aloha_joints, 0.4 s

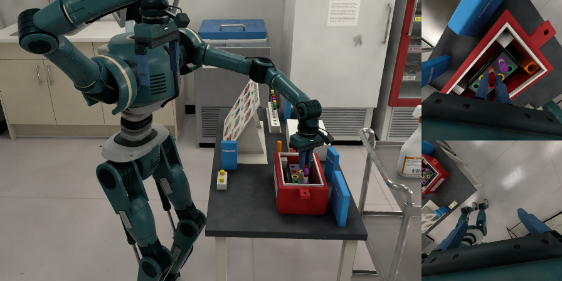R joints -6 132 37 93 -44 109 -153, 344 -335 571, 0 0 -100, 0 -100 0, 110. L joints 77 18 -89 57 -99 81 4, 586 134 133, 0 1 -100, -58 -82 -1, 15. Torso joints 460. Base. Camera 915 -1107 880, -44 77 -46, 88 48 -2
[1.352, 0.311, -1.555, 0.989, -1.724, 1.417, 0.072, 0.13, -0.110, 2.306, 0.640, 1.618, -0.767, 1.897, -2.664, 1.00, 0.460, 0.000, 0.000, 0.000]

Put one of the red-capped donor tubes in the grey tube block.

[1.355, 0.313, -1.554, 0.993, -1.723, 1.421, 0.074, 0.27, -0.110, 2.306, 0.640, 1.617, -0.767, 1.897, -2.664, 1.00, 0.460, 0.000, 0.000, 0.000]
